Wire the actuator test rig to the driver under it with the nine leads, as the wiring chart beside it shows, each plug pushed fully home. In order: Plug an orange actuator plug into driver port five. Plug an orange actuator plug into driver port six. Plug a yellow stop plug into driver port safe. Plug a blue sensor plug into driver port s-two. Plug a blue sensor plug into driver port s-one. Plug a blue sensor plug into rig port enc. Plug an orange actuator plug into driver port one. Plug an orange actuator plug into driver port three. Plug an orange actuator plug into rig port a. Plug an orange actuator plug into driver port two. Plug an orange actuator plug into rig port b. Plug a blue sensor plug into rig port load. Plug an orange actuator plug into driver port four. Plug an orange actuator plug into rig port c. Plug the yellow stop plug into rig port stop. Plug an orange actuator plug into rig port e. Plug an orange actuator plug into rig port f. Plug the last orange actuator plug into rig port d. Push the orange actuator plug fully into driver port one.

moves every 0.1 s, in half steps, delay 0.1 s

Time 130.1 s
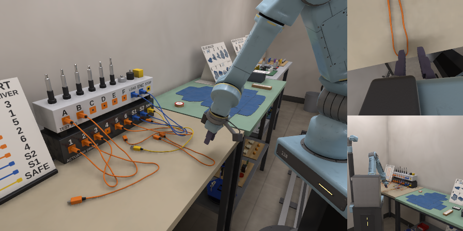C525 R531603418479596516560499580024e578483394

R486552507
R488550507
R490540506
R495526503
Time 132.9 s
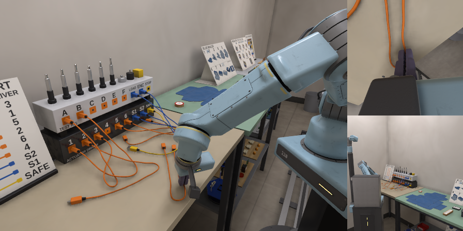C525 R509614380490596525593500537002e575514352

R471508440500524500500
R474510445500522500500
R476510451498518501500
R482510461498514501522
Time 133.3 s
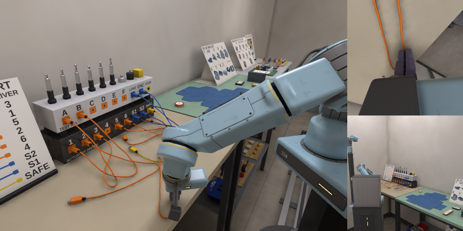C525 R502616365495596526598500518002e575525345

R490506479500508500500
R497502493
hold
hold
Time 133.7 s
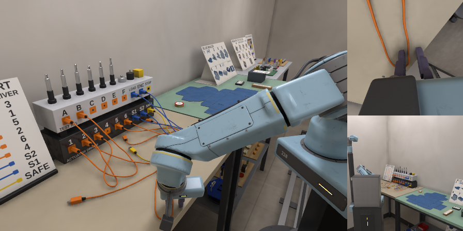C525 R500617361497596526599500513024e574529344

hold
R500496502
R501476504502498500500
R505454515504494501500
R511456552509486504500
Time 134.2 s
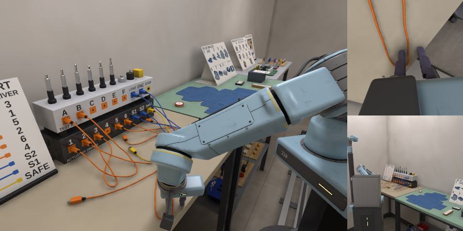C525 R500615362496596527599500513024e574528344

R516474592515478506500e519462506
R518480609517474506500e514464509
R519480611518472504500
R517478611519472505500
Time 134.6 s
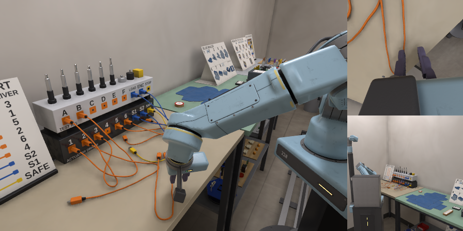C525 R503608376490594533597502526024e578519346

R516480608519474506500
R515484588515480506500
R512488564512484503500
R504494534
